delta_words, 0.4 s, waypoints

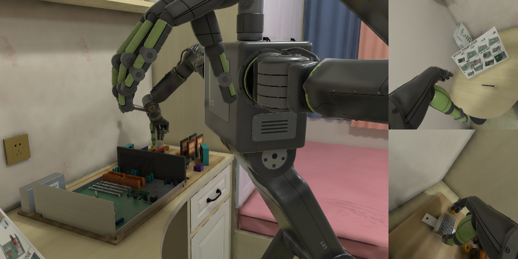R -181 448 1560, -1 100 0, 26 0 97, 68, tips 15 5 125, 24 88 126, 6 89 125, -10 40 66, -21 39 60. L -17 56 374, -1 100 1, 97 0 24, 96, tips 15 12 123, 21 -106 124, 4 -106 125, -13 -107 122, -28 -104 102. Base. Camera 531, 0 25 97, 100 1 0

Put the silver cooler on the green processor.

R left 2 down 28 near 4 ccw 1 tipleft 1 close 1t500500500i500500500m500500500r500500500l501500500 L right 0 tipaway 0 B500500500
